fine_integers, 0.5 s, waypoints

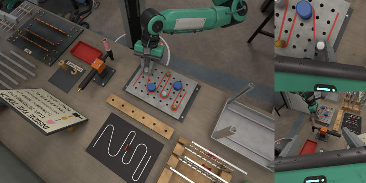R 429 -307 1131, 24 85 -46, 96 -15 22, 110. L 520 66 856, 36 -15 -92, -38 -93 0, 23. Camera 878 67 1454, -39 -7 -92, 3 100 -9
42922,-30709,113059,-16614,-16220,-12211,11000,52016,6648,85562,29494,-5804,5944,2284

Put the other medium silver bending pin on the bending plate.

42929,-30720,113051,-16616,-16233,-12216,11000,52009,6673,85482,29492,-5804,5935,3581
